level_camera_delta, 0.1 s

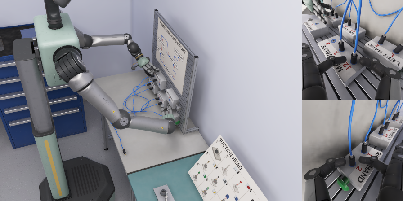R 171 1374 1379, 9 62 78, -26 -74 62, 26, tips 0 -23 128, 23 97 134, 0 21 131, -23 94 136. L 60 1255 1677, 59 62 -52, -20 74 65, 26, tips 0 23 129, 23 -98 134, 0 -21 131, -23 -97 134. Base. Camera 1427, 3 66 75, 100 -4 0

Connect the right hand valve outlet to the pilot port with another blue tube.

R501496501501500500501t500501500i500504497m500500500r500518484 L498500499t500500500i500496496m500500500r500494494 B500500500
